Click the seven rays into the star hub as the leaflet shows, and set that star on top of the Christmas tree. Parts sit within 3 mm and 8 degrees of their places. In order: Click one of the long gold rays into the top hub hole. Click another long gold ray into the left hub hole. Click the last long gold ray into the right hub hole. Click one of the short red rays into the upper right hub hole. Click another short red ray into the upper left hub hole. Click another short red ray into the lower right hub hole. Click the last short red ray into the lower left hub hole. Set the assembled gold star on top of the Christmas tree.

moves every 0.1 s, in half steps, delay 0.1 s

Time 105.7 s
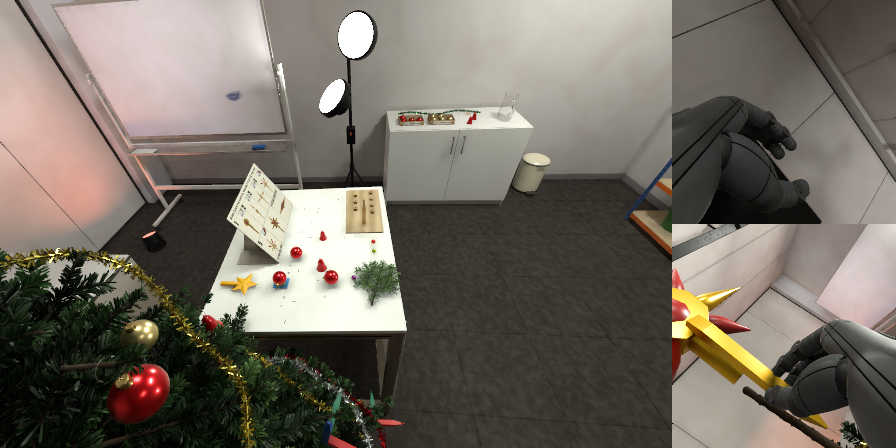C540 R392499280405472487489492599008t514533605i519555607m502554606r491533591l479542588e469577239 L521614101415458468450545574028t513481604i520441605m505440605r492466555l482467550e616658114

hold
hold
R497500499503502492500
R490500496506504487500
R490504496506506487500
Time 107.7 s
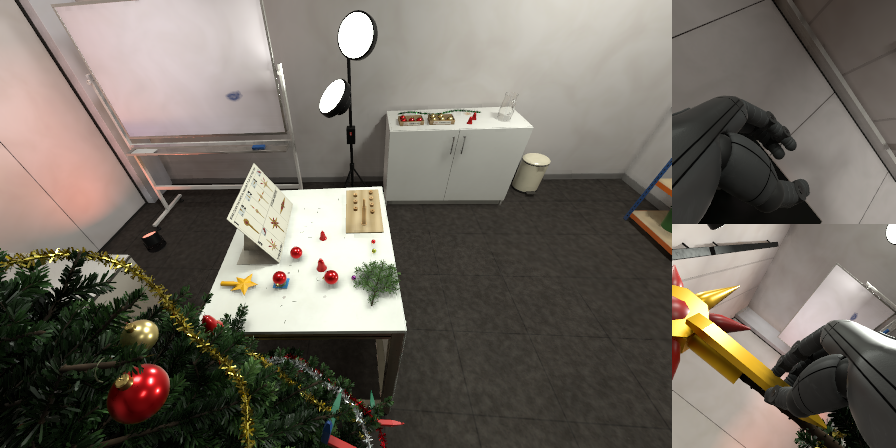C540 R389512277403483516518489598008t514533605i519555607m502554607r491533591l479542588e463587235 L521614101415458468450545574028t513481604i520441605m505440605r492466555l482467550e616658114

hold
hold
hold
hold
R503500501
hold
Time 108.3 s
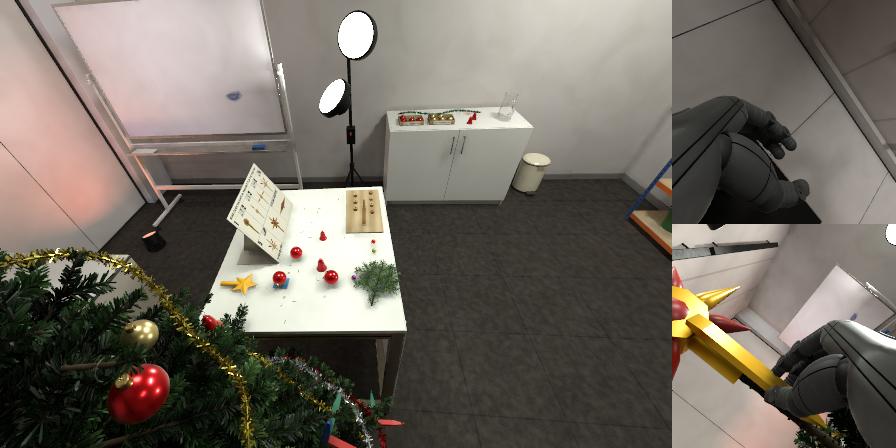C540 R389512277403483516518489598008t514533605i519555607m502554607r491533591l479542588e463588235 L521614101415458468450545574028t513481604i520441605m505440605r492466555l482467550e616658114

R501500502
hold
hold
hold
R505502502
R505504502501500497500
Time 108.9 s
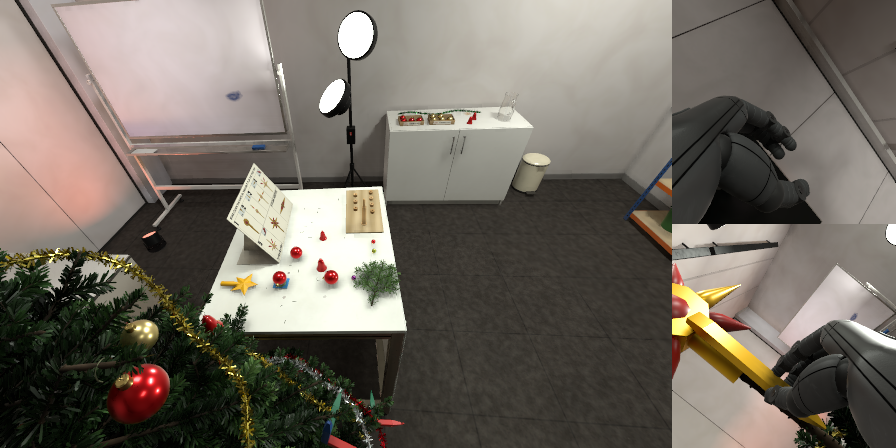C540 R388512277403483516518489598008t514533605i519555607m502554607r491533591l479542588e463588235 L521614101415458468450545574028t513481604i520441605m505440605r492466555l482467550e616658114

R505506502
R503506503
R503504503
hold
hold
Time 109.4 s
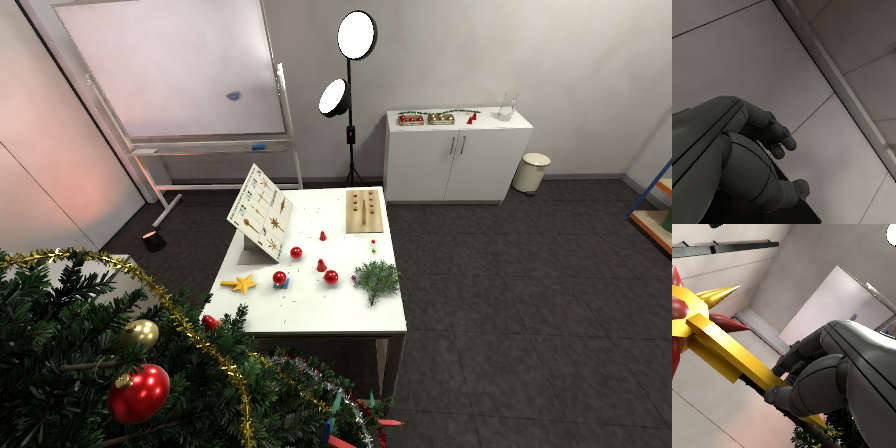C540 R389514277403484516518488598008t514533605i519555607m503554607r491533591l479542588e463589234 L521614101415458468450545574028t513481604i520441605m505440605r492466555l482467550e616658114

hold
Rt497491500i500507500m500506500
Rt498493499i500506500m500505499
Rt499493499i500507500m500505499
Rt498489500i500506500m500506500
Rt498491500i499503499m500506500
Rt497494500i499503499m501505500
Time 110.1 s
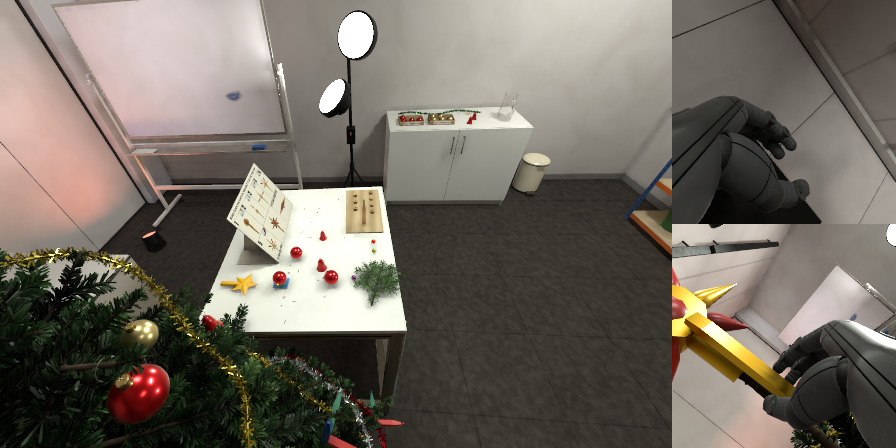C540 R389514277403484516518488598027t512523604i519564607m503561606r491533591l479542588e463589234 L521614101415458468450545574028t513481604i520441605m505440605r492466555l482467550e616658114

hold
Ri500501499
hold
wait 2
R522498500500496500500
R542496498500490500500
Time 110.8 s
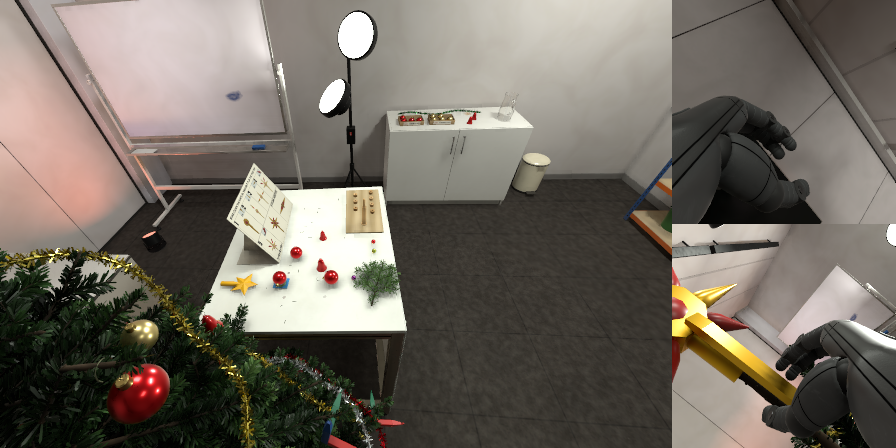C540 R389514277403484516518488598034t509519604i518566605m503565606r491533591l479542588e463589234 L521614101415458468450545574028t513481604i520441605m505440605r492466555l482467550e616658114

R568492503500484500500e511512463
R588486510498478501500e510510470
R606478522498468501500e503500492
R621470533500460500500e502486510
R629464543501454502500e514462518
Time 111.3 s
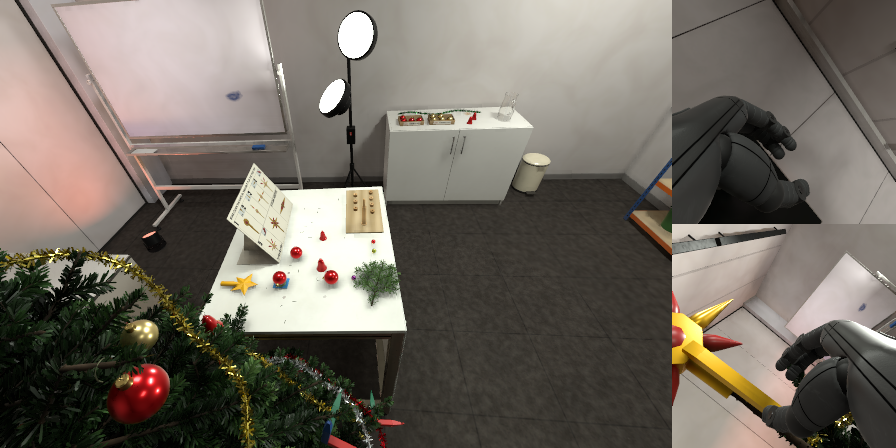C540 R405511278401484500501489599034t509519604i518566605m503565606r491533591l479542588e465589229 L521614101415458468450545574028t513481604i520441605m505440605r492466555l482467550e616658114

R626464544503454501500e526444517
R595472533503466501500
hold
hold
hold
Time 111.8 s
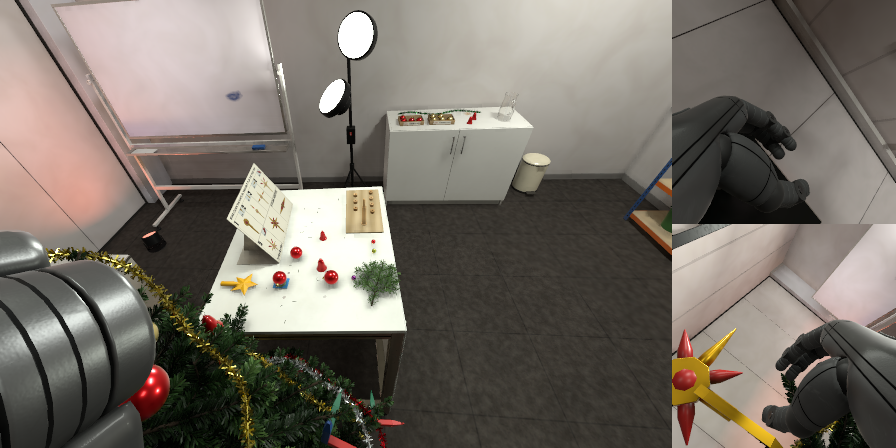C540 R422506283404484479481488597034t509519604i518566605m503565606r491533591l479542588e469582232 L521614101415457468450545574028t513481604i520441605m505440605r492466555l482467550e616658114

hold
hold
hold
hold
R507498506
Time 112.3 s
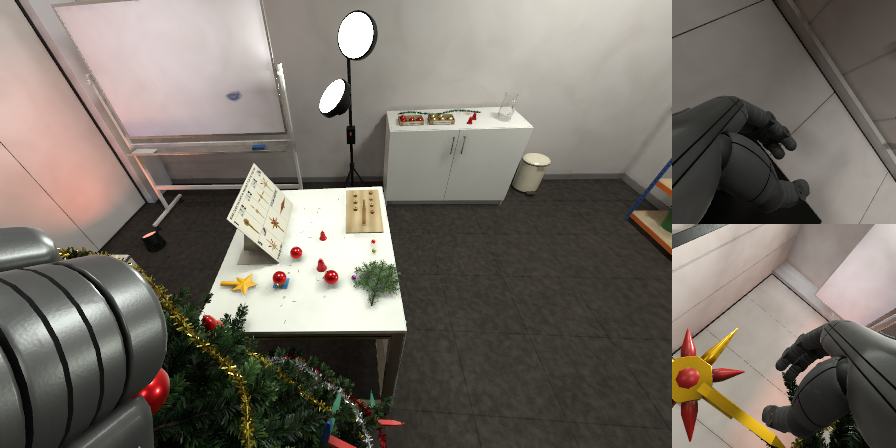C540 R422506283404484479481488597034t509519604i518566605m503565606r491533591l479542588e469582232 L521614101415458468450545574028t513481604i520441605m505440605r492466555l482467550e616658114

R504498505
hold
hold
hold
hold
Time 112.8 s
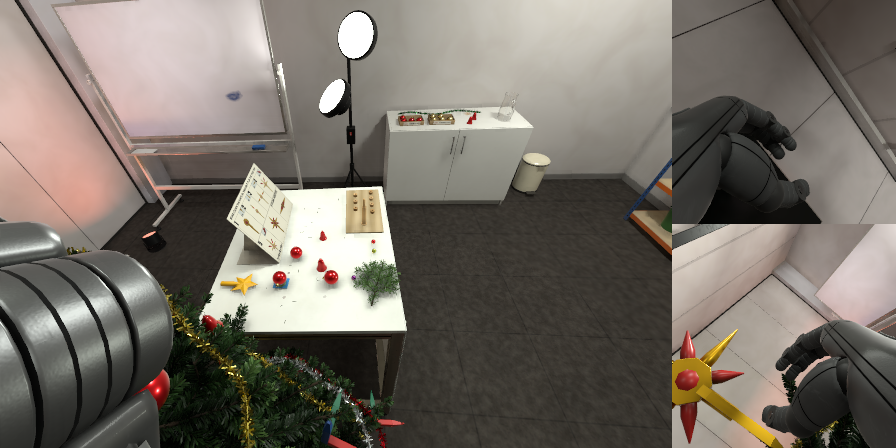C540 R422506283404484479481488597034t509519604i518566605m503565606r491533591l479542588e469581232 L521614101415458468450545574028t513481604i520441605m505440605r492466555l482467550e616658114

hold
hold
hold
hold
hold
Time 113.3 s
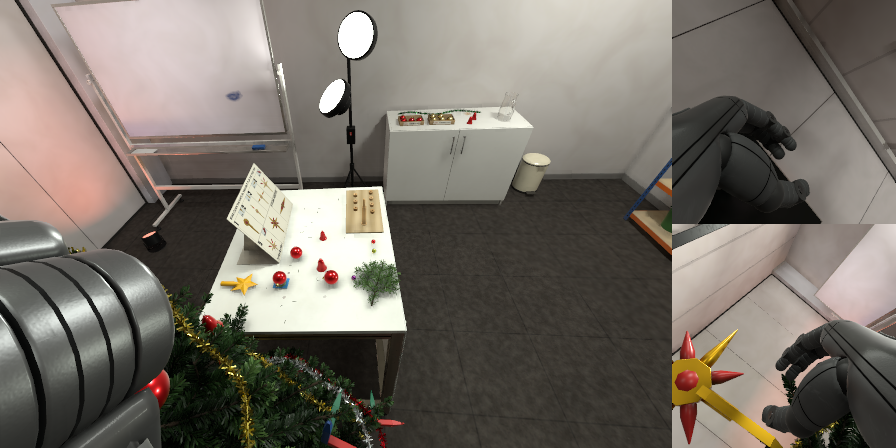C540 R422506283404484479481488597034t509519604i518566605m503565606r491533591l479542588e469581232 L521614101415458468450545574028t513481604i520441605m505440605r492466555l482467550e616658114

hold
hold
hold
hold
hold
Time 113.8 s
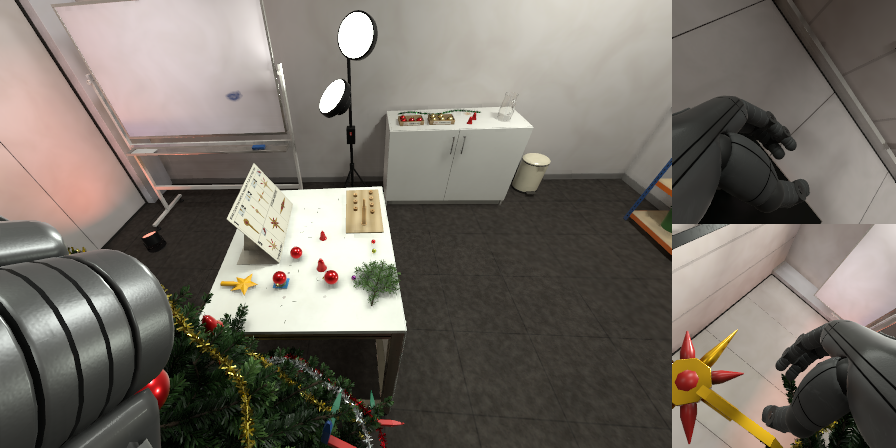C540 R422506283404484479481488597034t509519604i518566605m503565606r491533591l479542588e469581232 L521614101415458468450545574028t513481604i520441605m505440605r492466555l482467550e616658114

done
